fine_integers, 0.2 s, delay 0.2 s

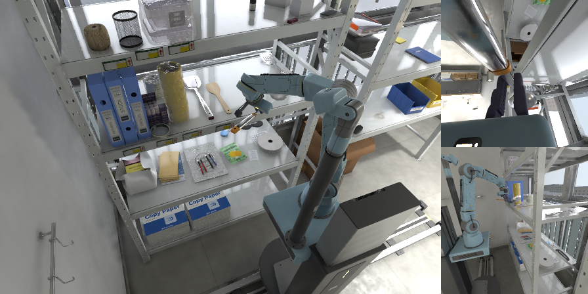R 412 169 1259, 21 -40 -89, 89 45 1, 13. Base. Camera -438 670 2036, 64 -24 -72, -35 -94 0
41163,16871,125928,14275,23149,-3259,1305,0,0,0

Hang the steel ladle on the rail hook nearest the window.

37183,22648,126247,17923,21090,-3987,0,1,-20,0
